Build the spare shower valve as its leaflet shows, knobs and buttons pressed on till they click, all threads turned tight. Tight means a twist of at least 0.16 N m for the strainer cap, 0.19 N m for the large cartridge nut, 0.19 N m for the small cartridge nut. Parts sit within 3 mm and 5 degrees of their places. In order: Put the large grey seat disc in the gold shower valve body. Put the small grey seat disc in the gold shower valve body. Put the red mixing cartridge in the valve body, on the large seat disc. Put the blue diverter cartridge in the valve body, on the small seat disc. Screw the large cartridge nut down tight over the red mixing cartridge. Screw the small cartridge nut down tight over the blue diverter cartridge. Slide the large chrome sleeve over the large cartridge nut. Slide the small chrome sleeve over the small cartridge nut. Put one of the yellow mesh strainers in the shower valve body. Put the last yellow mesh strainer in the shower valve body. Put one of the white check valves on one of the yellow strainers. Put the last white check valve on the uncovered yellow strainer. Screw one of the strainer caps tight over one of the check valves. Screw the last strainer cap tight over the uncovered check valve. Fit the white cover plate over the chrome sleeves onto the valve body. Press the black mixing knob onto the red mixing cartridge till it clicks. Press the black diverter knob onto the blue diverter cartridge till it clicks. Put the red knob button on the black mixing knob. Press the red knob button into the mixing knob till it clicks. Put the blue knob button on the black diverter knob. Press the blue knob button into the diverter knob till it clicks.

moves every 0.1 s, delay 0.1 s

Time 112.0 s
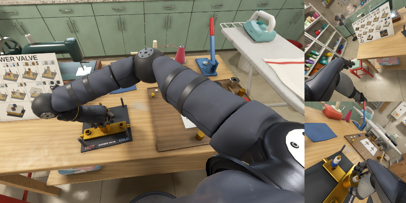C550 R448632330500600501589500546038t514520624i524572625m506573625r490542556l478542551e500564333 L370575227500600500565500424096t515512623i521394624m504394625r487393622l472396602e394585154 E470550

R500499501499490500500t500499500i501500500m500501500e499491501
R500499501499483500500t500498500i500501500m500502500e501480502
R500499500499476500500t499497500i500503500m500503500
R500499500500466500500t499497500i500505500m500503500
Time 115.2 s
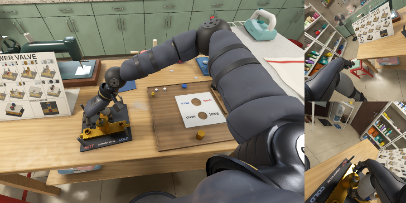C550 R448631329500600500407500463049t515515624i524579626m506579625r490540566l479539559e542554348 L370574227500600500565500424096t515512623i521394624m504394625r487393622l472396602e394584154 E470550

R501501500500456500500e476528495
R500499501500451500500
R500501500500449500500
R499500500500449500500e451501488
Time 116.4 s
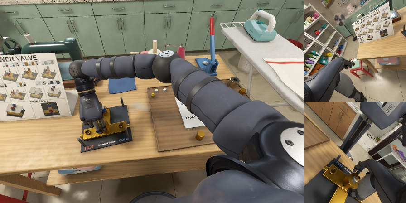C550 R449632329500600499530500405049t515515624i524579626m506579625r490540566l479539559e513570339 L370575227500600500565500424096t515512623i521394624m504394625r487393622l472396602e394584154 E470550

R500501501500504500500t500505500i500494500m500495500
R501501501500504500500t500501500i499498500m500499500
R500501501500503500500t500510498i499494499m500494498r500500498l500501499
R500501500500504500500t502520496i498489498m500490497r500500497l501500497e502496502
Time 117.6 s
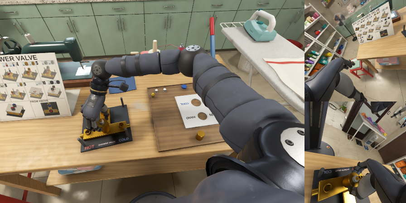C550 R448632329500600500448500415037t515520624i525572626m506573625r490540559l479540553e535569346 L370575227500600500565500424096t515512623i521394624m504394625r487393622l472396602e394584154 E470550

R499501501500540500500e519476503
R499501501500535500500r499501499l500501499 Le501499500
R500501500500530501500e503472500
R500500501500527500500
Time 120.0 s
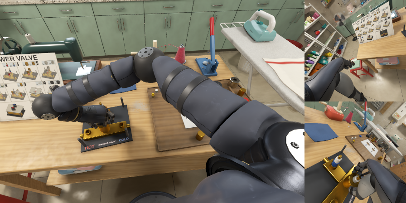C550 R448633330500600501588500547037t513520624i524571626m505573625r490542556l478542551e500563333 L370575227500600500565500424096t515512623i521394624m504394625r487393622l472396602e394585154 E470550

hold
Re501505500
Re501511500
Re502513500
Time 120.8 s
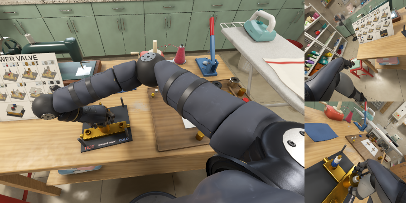C550 R448633330499600501587500550039t514519624i524572626m505573625r490542556l478542551e501567333 L370575227500600500565500424096t515512623i521394624m504394625r487393622l472396602e394585154 E470550

R500500500499471500500t499497500i500503500m500503500
R500500499500461500500t500496500i500506500m500505500r500500501l500500501
R501499499500453500500r500500503
R501499500500450499500t501499500m501502500r500499503l501498505e524480514
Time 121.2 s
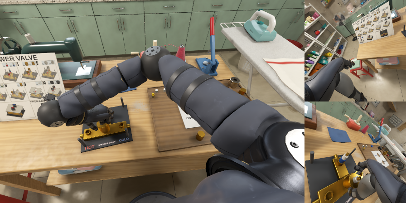C550 R448633330500600500565500576045t514516625i524575626m505576625r490542556l478542551e505563336 L370575227500600500565499424096t515512623i521394624m504394625r487393622l472396602e395585154 E470550

R500500500500450499500r500498507l500499503
R500500500500450500500t501501500l501497504e532480514
R500500499499449500500r500500504l501498503
R501500499499449500500r500500502e540485512
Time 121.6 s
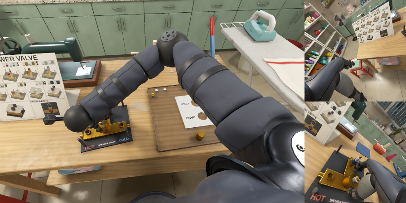C550 R448633330500600501485499599050t515514625i524579626m506579626r490540563l478540556e517555342 L370575227500600500565500424096t515512623i521394624m504394625r487393622l472396602e395585154 E470550

R501500500499450501500r500500502
R500499500499450501500l500501501e538486507
R500500500500450500500
R500500500500451500500l500501501e516474499
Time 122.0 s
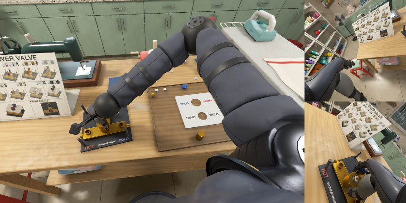C550 R448632329501600500421500561050t515514625i524579626m506579626r490540566l479538558e533549346 L370575227500600500565500424096t515512623i521394624m504394625r487393622l472396602e394584154 E470550

R501500500499456500500
R499498502499470501500l500500501
R498499502499484501500e482471489
R499500501499490500500
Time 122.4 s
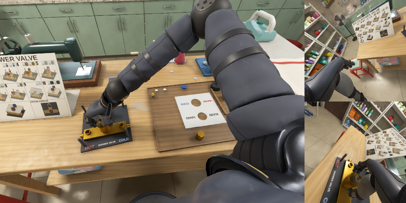C550 R449633329501600501400501506050t515514625i524579626m506579626r490540566l479539559e535536344 L370575227500600500565500424096t515512623i521394624m504394625r487393622l472396602e394585154 E470550

R498499502500491501500e490489494
R499499502500491501500e515519509
R501500501500491500500e524531514
R502500501500490500500
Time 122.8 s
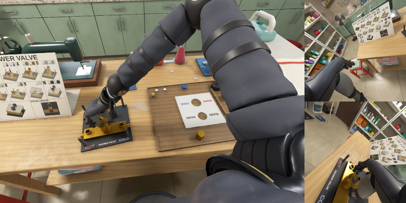C550 R448632329500600500401500488050t515514625i524579626m506579626r490540566l479539560e533533344 L370575227500600500565500424096t515512623i521394624m504394625r487393622l472396602e395584155 E470550

R501500500500490500500
R500500499500490500500
R500500499500490500500e511525505
R500501500500484499500e512537505
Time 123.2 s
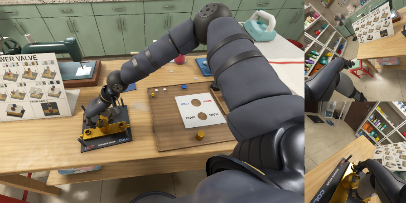C550 R448632329500600500404500473050t515514625i524579626m506579626r490540566l479539560e539544347 L370575227500600500565500424096t515512623i521394624m504394625r487393622l472396602e394585154 E470550

R501500500500474500500e509550503 Le500500499
R501500500500466500500e501554499
R501500501500459500500 Le499500501
R500501500500453500500
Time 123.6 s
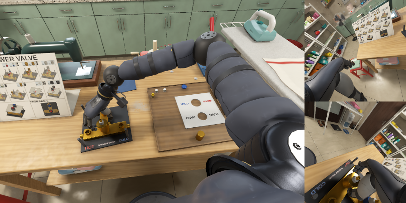C550 R448632329500600500415500447050t515514625i524579626m506579626r490540566l479539560e542563348 L370575227500600500565500424096t515512623i521394624m504394625r487393622l472396602e395584154 E470550

R499500500500449500500
R499499500500449500500e453505489
R500500500500449500500
R500499500501449500500e450495484
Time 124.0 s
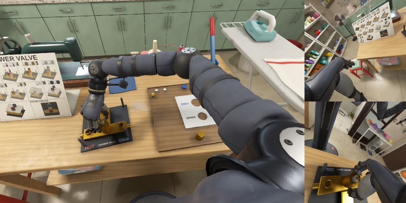C550 R449633329499600499479499402050t515514625i524579626m506579626r490540566l479539560e527571344 L370575227500600500565500424096t515512623i521394624m504394625r487393622l472396602e395585154 E470550

R500499500501464499500
R499499501501484499500
hold
hold
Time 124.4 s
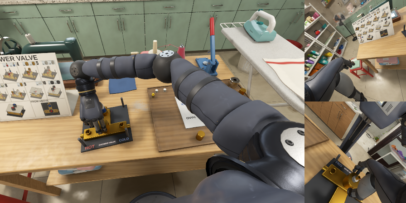C550 R449632329500600499530499405050t515514625i524579626m506579626r490540566l479539560e513570340 L370575227500600500565500424096t515512623i521394624m504394625r487393622l472396602e395585154 E470550

hold
hold
R500500500501502500500t500505500i500495500m500495500
R500501500501504500500
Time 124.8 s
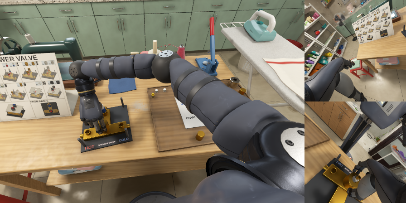C550 R448632329500600499530499405050t515514625i524579626m506579626r490540566l479539560e512569339 L370575227500600500565500424096t515512623i521394624m504394625r487393622l472396602e394585154 E470550

R501501500500504500500t500505500i500494500m500495500
R501501500500503500500t500505500i500499500m500499500
R500500500500504500500t500505499i500497499m500497499
R500500500500507500500t501514497i499492498m500493497r500500498l500501498
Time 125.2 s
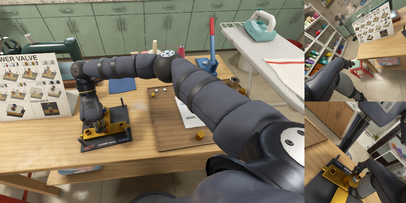C550 R448633329500600500525500403041t515519625i524574626m506575626r490540566l479539560e514570340 L370575227500600500565500424096t515512623i521394624m504394625r487393622l472396602e394585154 E470550

R500500500500516500500t502523494i498487497m500488496r500500497l501500497
R500500500500525500500t503525493i498487497m500487496r500500497l501501497e522499509
R500500500500537500500t503525493i498486497r500500497l501501498
R500500500500546500500r500500497l500500498
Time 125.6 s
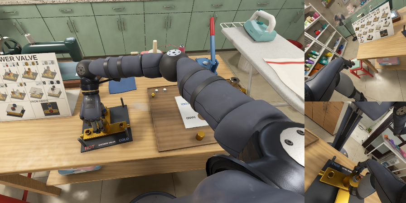C550 R448633329500600500502500400038t514521624i524573625m506574625r490540563l479539557e519570342 L370575227500600500565500424096t515512623i521394624m504394625r487393622l472396602e394585154 E470550

R500500500500550501500r500500497l500500498e547496511
R500500500500550501500r500500497l500500498
R500500500500546501500e534484506
R499500500500541501500r500501497l500501498e521476504
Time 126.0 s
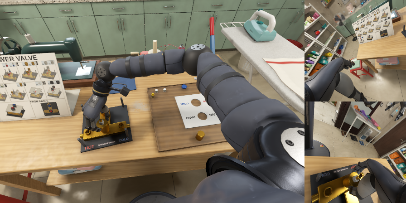C550 R448633329500600500436501423038t515521624i524573625m507574625r490540560l479540554e538568347 L370575227500600500565500424096t515512623i521394624m504394625r487393622l472396602e394585154 E470550

R499500500500537500500
R499500500500531500500e504472501
R499500501500527500500r500501499l500501498e498471500
R499500500500526500500
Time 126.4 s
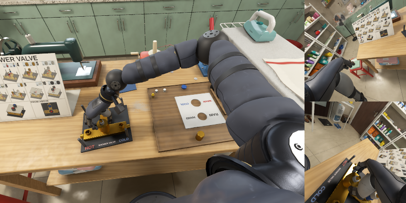C550 R448633329500600501407501464038t515520624i524573625m507573625r490541557l478541552e544557348 L370576227500600500565500424096t515512623i521394624m504394625r487393622l472396602e395585154 E470550

R499500500500527500500
R499500500500529500500t503526493m499488497r499501499
R499500501500531500500e500516500 Le499500500
R499500501500534500500
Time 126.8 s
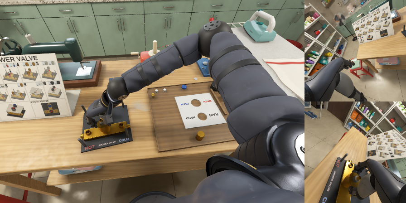C550 R448633329501600500400500508038t514520624i524572625m506573625r490542556l478542551e544554348 L370576227500600500565500424096t515512623i521394624m504394625r487393622l472396602e395585154 E470550

R499500501500542500500e486520499
R499500501500549500500
R499500501501551500500e463518494
R499500502501552500500
